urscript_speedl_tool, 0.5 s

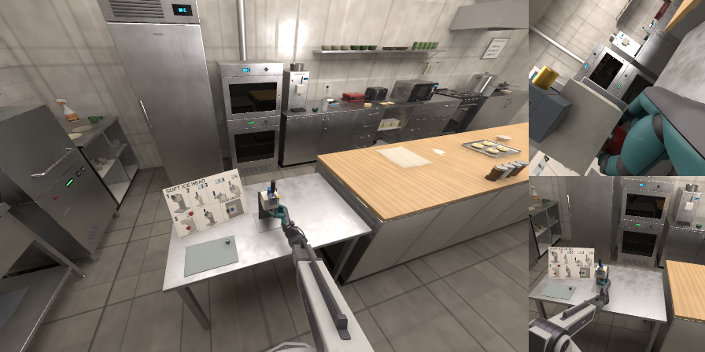R 37 730 695, -88 -13 45, 46 0 89, 22, tips 15 17 122, 15 75 123, 7 33 71, -7 29 65, -17 30 58. Base. Camera 876, 0 59 80, 100 0 0

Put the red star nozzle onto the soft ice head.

speedl(in_tool([0.005, 0.033, -0.044, -0.14, 0.01, -0.02]), a=5)
rq_move(172)
set_thumb([0.001, 0.000, 0.001])
set_index([0.002, 0.004, 0.000])
set_middle([0.000, 0.005, 0.017])
set_ring([0.000, 0.003, 0.012])
set_little([-0.002, 0.004, 0.016])
set_base([0.000, 0.000, 0.000])
